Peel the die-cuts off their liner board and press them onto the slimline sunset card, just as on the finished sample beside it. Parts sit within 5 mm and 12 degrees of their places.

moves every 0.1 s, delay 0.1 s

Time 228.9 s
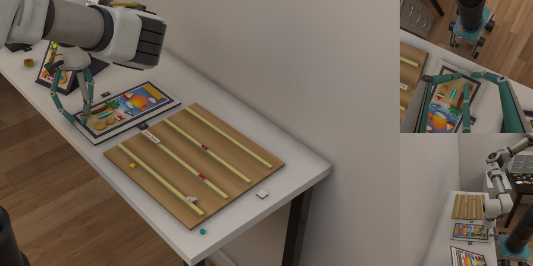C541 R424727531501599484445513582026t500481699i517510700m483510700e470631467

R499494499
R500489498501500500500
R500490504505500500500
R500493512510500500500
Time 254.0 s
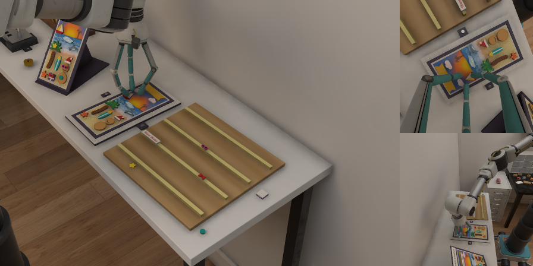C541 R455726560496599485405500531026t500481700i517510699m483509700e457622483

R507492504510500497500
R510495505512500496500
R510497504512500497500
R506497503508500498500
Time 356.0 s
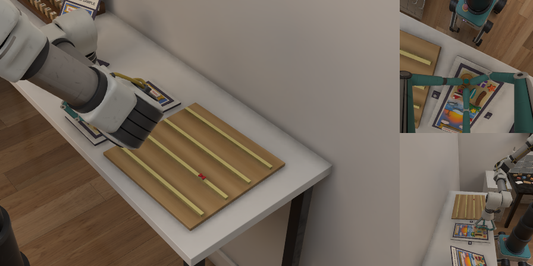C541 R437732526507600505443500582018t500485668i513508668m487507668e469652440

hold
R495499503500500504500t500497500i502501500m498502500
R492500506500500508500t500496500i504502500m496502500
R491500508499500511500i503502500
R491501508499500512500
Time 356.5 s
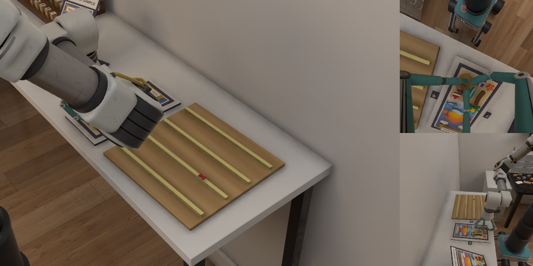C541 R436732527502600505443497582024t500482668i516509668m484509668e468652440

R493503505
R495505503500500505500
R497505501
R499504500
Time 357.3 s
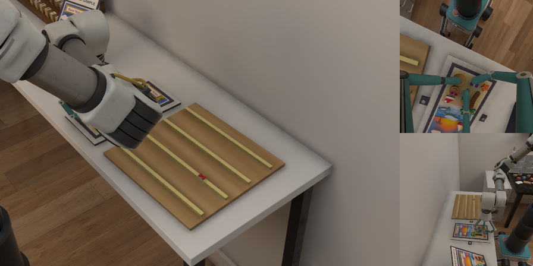C541 R433734529492600504444492582025t500481667i517510668m483509668e468653440

hold
hold
R499501500
Rt500499500
hold
hold
Rt500499501
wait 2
R499498500t500498502
R498496500
R497495496
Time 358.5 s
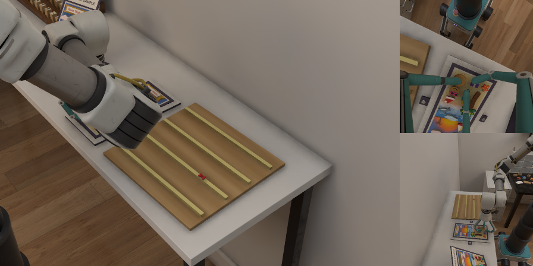C541 R433734529492600504444493582026t500480668i517510668m483509668e468653440

R496496493
R496499493t500501500
R497503496t500501499
R498504499
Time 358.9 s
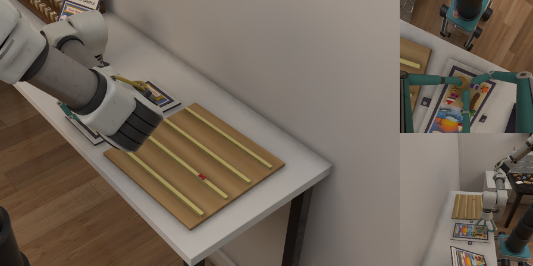C541 R433733527492600504444492582026t500480668i517510668m483509668e468653438

R499504500
R499502501
R499501502
R499500503
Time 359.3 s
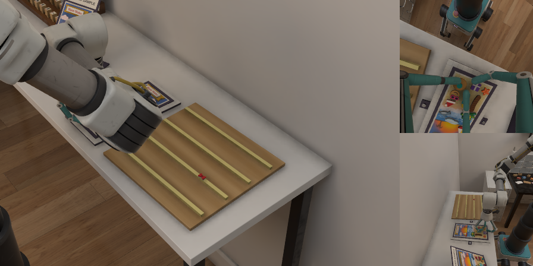C541 R433735527492600504444492582026t500481668i517510668m483509668e468653438

R500499503
hold
R499498501
R498494499
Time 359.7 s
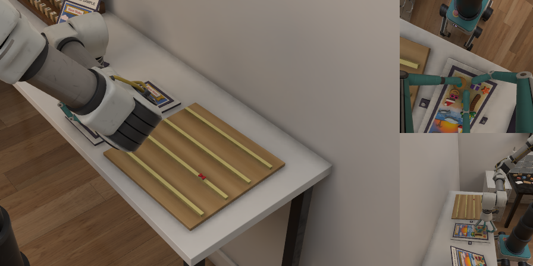C541 R433734528492600504444493582026t500480668i517510668m483509668e468653439

R498489497500500499500
R502489497500500495500
R507492497500500491500
R509496498500500488500
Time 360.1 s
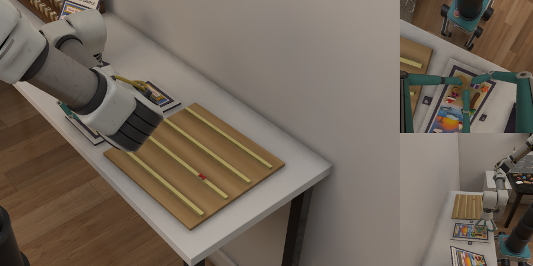C541 R434732527496600504444495582026t500480668i517510668m483509668e469653439

R508498499501500489500
R505499499500500492500
hold
R501499500500500498500
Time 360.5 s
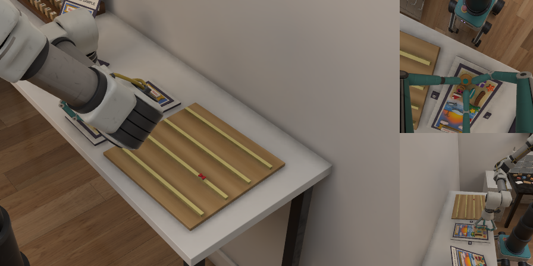C541 R437731527506600504443500582026t500480668i517510668m483509668e468652440

R500499500
hold
hold
R505497496i499499499m501500499
R513495490t500503498i496498498m504498498
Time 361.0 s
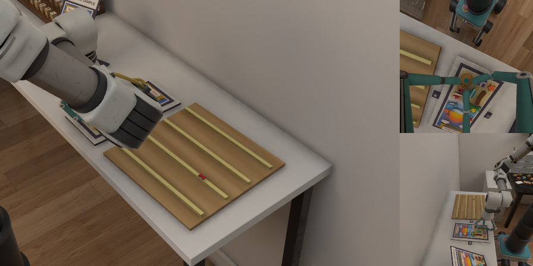C541 R438731526506600504443500582026t500480668i516510668m483509668e469652439

R528494478499499501500t500502500i498499500m502499500e523491476
R542495468499497501500t500501500i499499500m501499500e531487464
R554496460499497501500t500503499i497498499m504498499e536483455
R559498456499496502500t500501500i500499500m501500500
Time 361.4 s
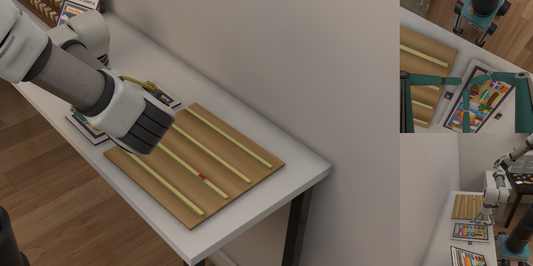C541 R449730518506600504441500581020t500483667i514508667m486508667e477649430

R561498454498496502500t500502499i497498499m503498499
R561498453498496502500t500500501i501501501m499501501
R561498453498496502500
R561499454i501501501
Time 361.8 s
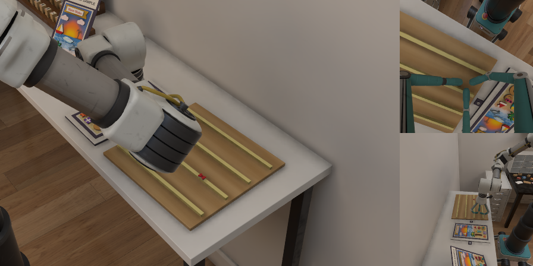C541 R469730503503600502438500578018t500484667i513507667m487508667e487642413

R562498454498497501500
R562498454498496501500
R561497455498496502500
R557497456499496502500
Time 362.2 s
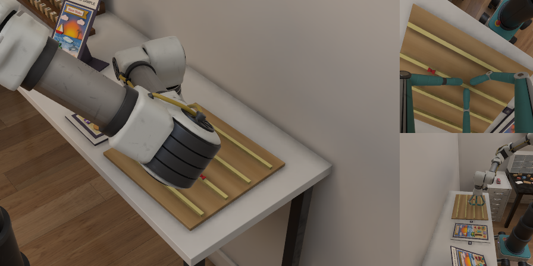C541 R489730488501600501435500576018t500484667i513508667m487508667e492635399

R546497465
R533497475
R518498486499499500500
R508498494
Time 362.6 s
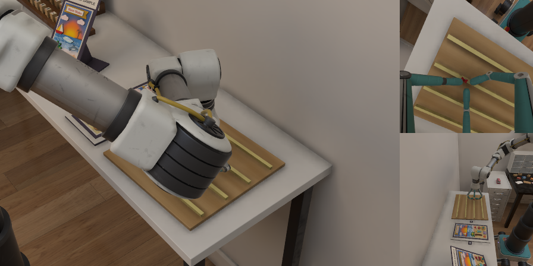C541 R502729478500600501433499574018t500484667i513508667m487508667e494630391

hold
hold
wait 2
R498502500500501500500m500499500e501498500
R498506500500502499500t500501499i499499499m501499499
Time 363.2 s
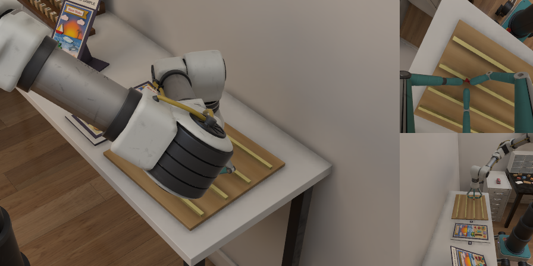C541 R502729478500600500433500574018t500484667i513508667m487508667e495629391

R498509500500503499500t500502500i498499500m502499500
R498511500500503499500t500501500
R498510500i499500500m501500500
R498509500
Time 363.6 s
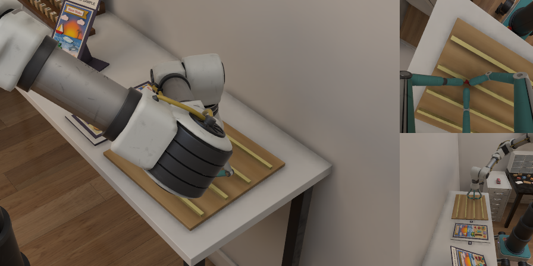C541 R502732478500600500435501576015t500486667i512507667m489507667e494630391

R498506501t500501500i499499500m501499500
hold
R499501501i499499500m501499500
R499500500t500501500
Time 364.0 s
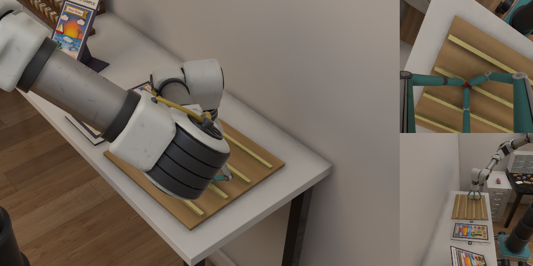C541 R502734478501600500435500576013t500486667i511506667m489506667e494631392

Rt500504500i497499500m502499500
Ri496498500m504498500
Rt500504501
Rt500504500i500500501m500500501
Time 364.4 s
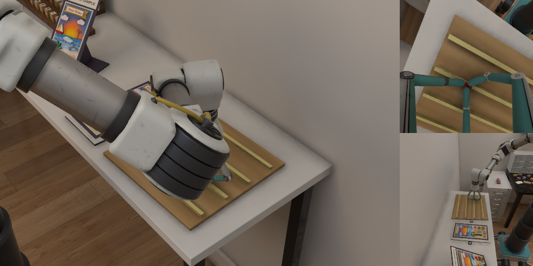C541 R502735478501600500435500576007t500490667i508505667m491505667e493631392

Rt500505500m500501500
Rt500501499i499499499m502499499
Ri498499499
hold
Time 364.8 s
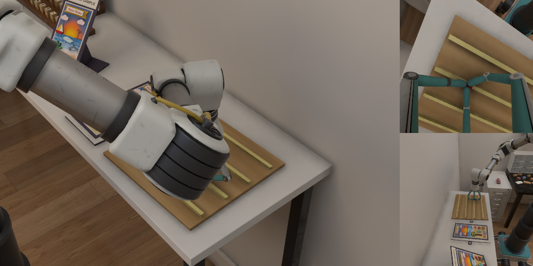C541 R502735478501600500435500576005t500492667i508504667m491505668e493631392

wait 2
R499494500
R498490501
R492487505
R484488512
R469490523
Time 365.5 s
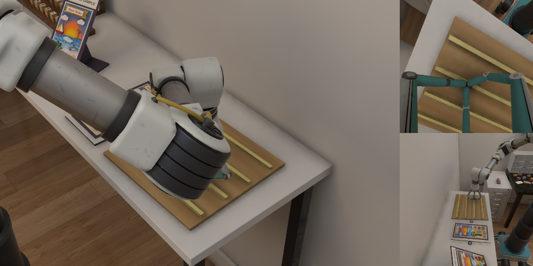C541 R501732478501600500436500576005t500492667i508504667m491504668e494631392

R470493522500500500500
hold
R490498506
hold
